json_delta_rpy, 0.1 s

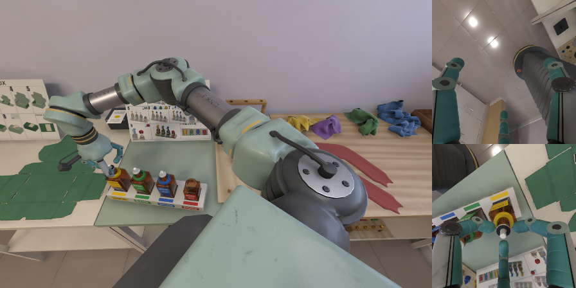R 578 -105 159, 0 0 -100, 94 -35 0, 35, tips 0 -26 132, 22 12 132, -22 12 132. L 304 430 348, 0 0 -100, 50 -87 0, 142, tips 0 82 147, 71 -41 147, -71 -41 147. Base. Head -52 47. Camera 75 -60 660, 41 -54 -74, -79 -61 0

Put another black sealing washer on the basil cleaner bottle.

{"right": {"position": {"x": -0.6, "y": -1.1, "z": 5.3}, "rotation": {"roll": 0.0, "pitch": 0.0, "yaw": -0.7}, "grip": 0.26, "index": {"index_x": 0.7, "index_y": 1.0, "index_z": 0.0}}}
